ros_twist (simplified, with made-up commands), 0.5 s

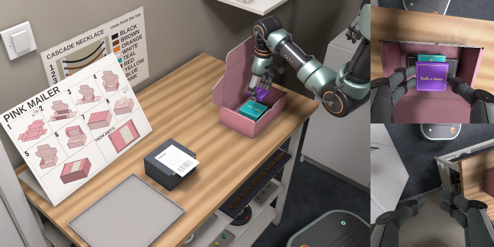R 411 -228 210, 17 15 -97, -2 99 15, 25, tips 0 -22 145, 12 21 146, -12 20 146. L 449 201 118, 0 0 -100, -31 95 0, 49, tips 0 32 145, 12 -34 146, -12 -34 147. Base. Camera -333 1017 927, 63 -41 -65, -56 -83 -1

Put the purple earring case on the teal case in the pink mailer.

right_twist: {linear: {x: 0.000, y: 0.000, z: 0.000}, angular: {x: 0.00, y: 0.00, z: 0.00}}
right_gripper: {position: 0.025}
right_thumb: {thumb_x: 0.000, thumb_y: 0.000, thumb_z: 0.000}
right_index: {index_x: 0.000, index_y: 0.000, index_z: 0.000}
right_middle: {middle_x: 0.000, middle_y: 0.000, middle_z: 0.000}
left_twist: {linear: {x: 0.023, y: 0.005, z: -0.112}, angular: {x: -0.01, y: -0.01, z: -0.02}}
left_gripper: {position: 0.034}
left_thumb: {thumb_x: 0.000, thumb_y: 0.000, thumb_z: 0.000}
left_index: {index_x: 0.000, index_y: 0.000, index_z: 0.000}
left_middle: {middle_x: 0.000, middle_y: 0.000, middle_z: 0.000}
cmd_vel: {linear: {x: 0.000, y: 0.000}, angular: {z: 0.000}}
